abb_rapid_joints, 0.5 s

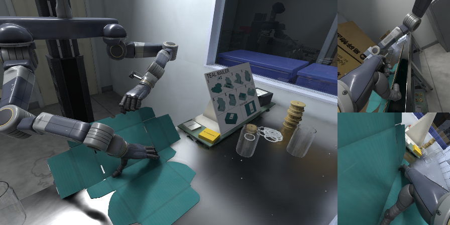R joints 14 62 -65 51 88 -71 -65, 568 -6 746, 1 2 -100, 0 100 2, 96, tips 16 -38 105, 21 130 107, 4 132 107, -13 131 105, -31 124 85. L joints 63 86 -100 113 119 -27 -43, 424 63 886, 14 -38 -92, -32 86 -40, 31, tips 16 -15 107, 16 -78 107, 6 -44 74, -10 -40 66, -21 -39 60. Torso joints 466. Base. Camera 1018 -271 1275, -63 60 -49, 67 74 5
T_ROB_R: MoveAbsJ [14.2,62.5,-65.2,50.9,87.7,-70.9,-65.4], vmax, fine, tool0;
T_ROB_R: g_MoveTo 96.0;
T_ROB_R: Set_thumb [16.3,-37.5,104.6];
T_ROB_R: Set_index [20.5,130.0,106.6];
T_ROB_R: Set_middle [4.1,132.2,107.4];
T_ROB_R: Set_ring [-12.7,130.6,104.6];
T_ROB_R: Set_little [-30.5,124.0,84.7];
T_ROB_L: MoveAbsJ [62.9,86.4,-100.4,113.0,119.3,-27.4,-42.9], vmax, fine, tool0;
T_ROB_L: g_MoveTo 30.8;
T_ROB_L: Set_thumb [15.7,-15.1,107.1];
T_ROB_L: Set_index [15.9,-78.1,107.5];
T_ROB_L: Set_middle [6.1,-43.7,74.3];
T_ROB_L: Set_ring [-9.8,-40.0,65.8];
T_ROB_L: Set_little [-21.3,-39.2,59.7];
Set_torso [465.5];
Set_base [0.0,0.0,0.0];

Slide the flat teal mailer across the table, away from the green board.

T_ROB_R: MoveAbsJ [14.0,61.6,-65.4,49.9,88.2,-70.7,-67.1], vmax, fine, tool0;
T_ROB_R: Set_thumb [14.4,-33.6,106.5];
T_ROB_R: Set_index [21.5,129.8,106.9];
T_ROB_R: Set_middle [6.3,125.1,111.5];
T_ROB_R: Set_ring [-12.6,131.3,104.5];
T_ROB_R: Set_little [-30.3,125.0,83.0];
T_ROB_L: MoveAbsJ [65.6,83.4,-101.9,114.7,118.7,-26.6,-45.6], vmax, fine, tool0;
T_ROB_L: g_MoveTo 30.1;
T_ROB_L: Set_thumb [14.6,-15.4,107.1];
T_ROB_L: Set_index [15.9,-78.1,107.4];
T_ROB_L: Set_middle [6.1,-43.7,74.4];
T_ROB_L: Set_ring [-9.8,-39.9,66.2];
T_ROB_L: Set_little [-21.0,-39.3,59.9];
Set_base [-0.1,0.0,0.0];
